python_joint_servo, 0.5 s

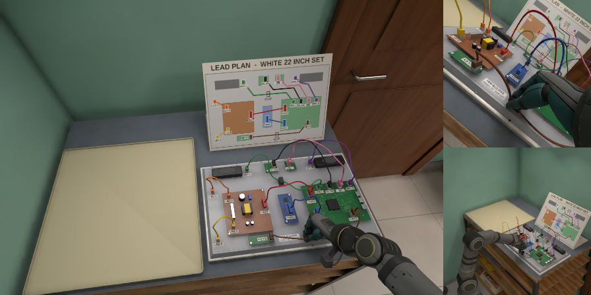R joints 14 7 16 116 30 23 -22, 503 72 882, -2 24 -97, 100 7 0, 0, tips 13 27 107, 16 36 103, 5 37 56. Torso joints 424. Base. Camera 305 331 1601, 58 -7 -81, -12 -99 0
arm.servo_j([0.248, 0.117, 0.278, 2.033, 0.522, 0.398, -0.389])
arm.gripper.move(0.000)
arm.move_thumb(0.013, 0.027, 0.107)
arm.move_index(0.016, 0.036, 0.103)
arm.move_middle(0.005, 0.037, 0.056)
torso.move(0.424)
base.move(0.000, 0.000, 0.000)

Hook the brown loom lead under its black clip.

arm.servo_j([0.300, 0.175, 0.308, 1.967, 0.613, 0.472, -0.588])
arm.move_thumb(0.013, 0.048, 0.101)
arm.move_index(0.016, 0.030, 0.100)
arm.move_middle(0.005, 0.037, 0.055)
